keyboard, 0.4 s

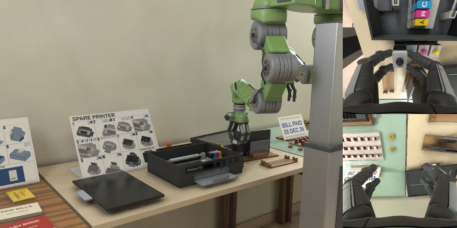R 651 281 2094, 0 100 0, -83 0 -56, 99, tips 19 -58 146, 18 58 146, -18 57 147, -18 -57 146. L 323 432 1727, 0 100 0, -55 0 84, 27, tips 19 21 146, 18 -22 146, -18 -21 146, -18 22 146. Base. Camera 567, 0 17 99, 100 0 0

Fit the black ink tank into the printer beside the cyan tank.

R> x1 L> f33 x15
